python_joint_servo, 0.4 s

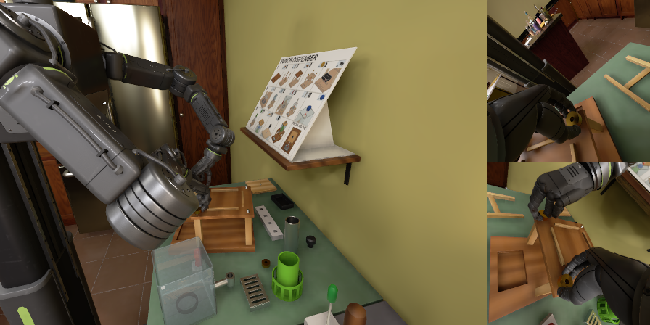R joints 42 31 -95 121 8 -77 74, 330 -10 157, -8 -3 -100, 91 40 -8, 19, tips 13 24 104, 20 54 105, 5 56 105, -8 36 47, -18 35 43. L joints 79 30 -121 92 108 -69 -126, 370 144 156, 9 0 -100, 100 0 9, 19, tips 13 -22 104, 21 -54 106, 5 -53 105, -8 -35 47, -18 -35 42. Torso joints 926. Base. Camera 297 -662 549, 26 90 -36, 96 -29 -2
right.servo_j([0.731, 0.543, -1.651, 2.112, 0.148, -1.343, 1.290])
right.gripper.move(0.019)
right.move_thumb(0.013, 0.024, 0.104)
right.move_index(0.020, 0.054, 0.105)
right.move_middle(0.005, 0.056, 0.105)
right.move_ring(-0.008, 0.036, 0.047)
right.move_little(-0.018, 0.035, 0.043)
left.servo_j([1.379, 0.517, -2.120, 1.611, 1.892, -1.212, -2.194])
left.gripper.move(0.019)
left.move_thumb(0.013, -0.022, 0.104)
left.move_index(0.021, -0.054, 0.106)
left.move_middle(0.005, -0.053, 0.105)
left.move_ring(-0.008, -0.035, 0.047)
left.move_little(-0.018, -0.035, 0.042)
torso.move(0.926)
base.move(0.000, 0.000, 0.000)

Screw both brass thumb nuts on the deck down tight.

right.servo_j([0.730, 0.545, -1.652, 2.111, 0.147, -1.341, 1.288])
right.gripper.move(0.006)
right.move_thumb(0.013, 0.023, 0.104)
right.move_index(0.020, 0.056, 0.105)
right.move_middle(0.005, 0.057, 0.105)
right.move_ring(-0.008, 0.035, 0.047)
left.servo_j([1.380, 0.505, -2.123, 1.606, 1.886, -1.221, -2.207])
left.gripper.move(0.006)
left.move_thumb(0.013, -0.021, 0.104)
left.move_index(0.021, -0.055, 0.106)
left.move_middle(0.005, -0.054, 0.105)
left.move_ring(-0.009, -0.036, 0.047)
